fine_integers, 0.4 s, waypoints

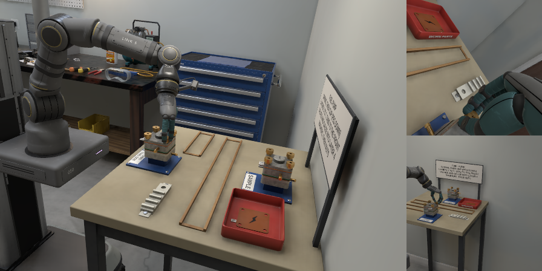R 525 -61 101, 1 0 -100, 32 -95 0, 8, tips 15 31 103, 18 46 104, 3 56 107. Base. Camera 788 -735 420, -22 89 -39, 96 28 9
52489,-6072,10080,-30975,-5072,-148,791,1493,3065,10302,1788,4623,10399,324,5609,10655,0,0,0

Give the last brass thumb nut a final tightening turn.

51937,-6270,12786,-30779,-6268,68,2453,1403,1839,10399,1807,6086,10449,369,6507,10566,5,3,0
